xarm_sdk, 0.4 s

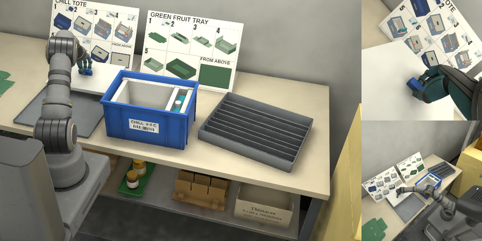R 633 213 937, 0 -1 -100, 100 1 0, 10, tips 14 29 104, 20 52 103, 3 51 102. Base. Camera -684 -558 1885, 75 19 -63, 27 -96 2
arm.set_servo_cartesian([633.1, 212.6, 937.1, 179.7, 0.4, 90.4])
arm.set_gripper_position(110)
arm.move_thumb(14.2, 28.7, 104.2)
arm.move_index(20.0, 52.0, 103.2)
arm.move_middle(3.2, 51.5, 101.7)
base.move(0.0, 0.0, 0.0)

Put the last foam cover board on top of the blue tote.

arm.set_servo_cartesian([632.7, 212.2, 1049.7, 179.8, 0.4, 90.4])
arm.set_gripper_position(0)
arm.move_thumb(14.4, 47.0, 96.9)
arm.move_index(18.2, 43.9, 100.1)
arm.move_middle(4.1, 43.4, 97.8)
